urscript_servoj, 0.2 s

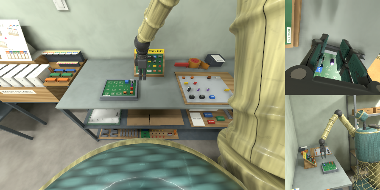R joints 148 -5 16 107 -8 -40 117, 693 -47 101, 0 0 -100, -100 7 0, 30. Torso joints 509. Base. Camera 128 -6 554, 65 -5 -76, -7 -100 0
servoj([2.5744, -0.0804, 0.2861, 1.8744, -0.1391, -0.7068, 2.0358])
rq_move(186)
set_torso([0.509])
set_base([0.000, 0.000, 0.0000])

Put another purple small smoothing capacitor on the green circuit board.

servoj([2.5982, -0.0212, 0.2340, 1.9292, -0.1732, -0.6898, 1.9918])
set_base([0.000, 0.000, -0.0004])
